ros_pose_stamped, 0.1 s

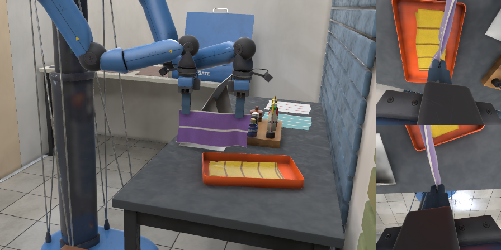R 403 164 208, 0 0 -100, 65 -76 0, 2. L 545 285 209, 0 0 -100, -65 76 0, 2. Base. Camera 1405 -748 568, -70 65 -29, 67 74 4
right_pose: {position: {x: 0.4029, y: 0.1640, z: 0.2084}, orientation: {x: -0.939, y: -0.344, z: -0.002, w: 0.001}}
right_gripper: {position: 0.0025}
left_pose: {position: {x: 0.5450, y: 0.2846, z: 0.2092}, orientation: {x: 0.345, y: -0.939, z: -0.002, w: 0.000}}
left_gripper: {position: 0.0023}
base: {forward: 0.0000, left: 0.0000, turn_left: 0.000}

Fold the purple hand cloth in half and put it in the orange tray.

right_pose: {position: {x: 0.4034, y: 0.1643, z: 0.2081}, orientation: {x: -0.939, y: -0.345, z: -0.002, w: 0.001}}
right_gripper: {position: 0.0011}
left_pose: {position: {x: 0.5453, y: 0.2848, z: 0.2089}, orientation: {x: 0.345, y: -0.938, z: -0.002, w: 0.001}}
left_gripper: {position: 0.0010}
